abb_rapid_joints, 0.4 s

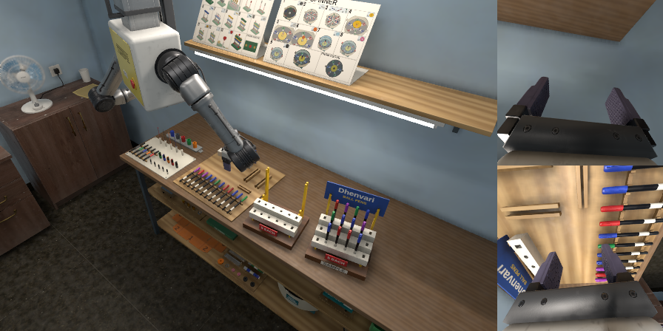R joints 23 34 -81 103 30 -75 -41, 279 -128 130, 0 0 -100, -92 -39 0, 66. L joints -42 17 19 133 12 -50 18, 271 409 305, 69 19 -70, -27 96 0, 94. Torso joints 656. Base. Camera -344 -1259 1171, 42 65 -63, 84 -55 -1
T_ROB_R: MoveAbsJ [23.3,33.7,-80.7,102.6,29.6,-74.9,-40.5], vmax, fine, tool0;
T_ROB_R: g_MoveTo 65.9;
T_ROB_L: MoveAbsJ [-41.7,16.8,18.9,132.8,12.0,-50.0,17.8], vmax, fine, tool0;
T_ROB_L: g_MoveTo 94.0;
Set_torso [655.9];
Set_base [0.0,0.0,0.0];

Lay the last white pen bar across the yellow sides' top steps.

T_ROB_R: MoveAbsJ [27.9,19.4,-79.5,87.8,32.0,-76.5,-42.6], vmax, fine, tool0;
T_ROB_L: MoveAbsJ [-41.7,16.8,18.9,132.8,12.1,-50.0,17.8], vmax, fine, tool0;
